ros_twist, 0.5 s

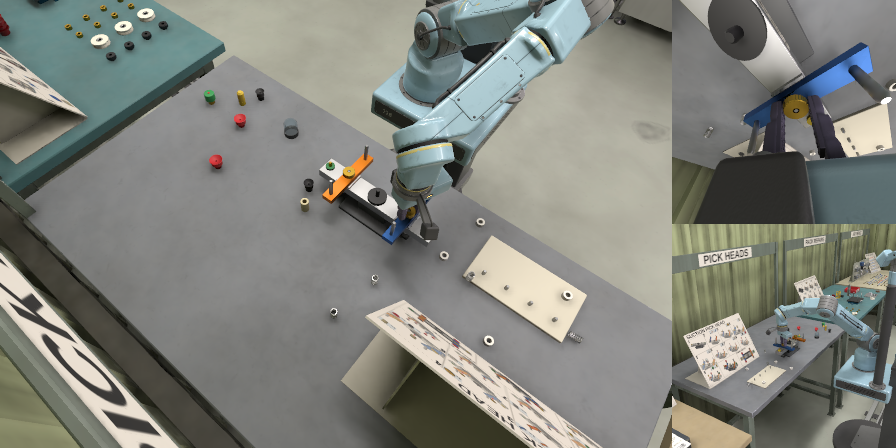R 531 217 89, -1 0 -100, -91 41 1, 24. Base. Camera 950 380 775, -40 -31 -86, -63 77 1

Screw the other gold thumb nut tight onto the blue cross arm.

twist: {linear: {x: -0.019, y: -0.012, z: 0.000}, angular: {x: 0.00, y: -0.02, z: -2.08}}
gripper: {position: 0.000}
cmd_vel: {linear: {x: 0.000, y: 0.000}, angular: {z: 0.000}}
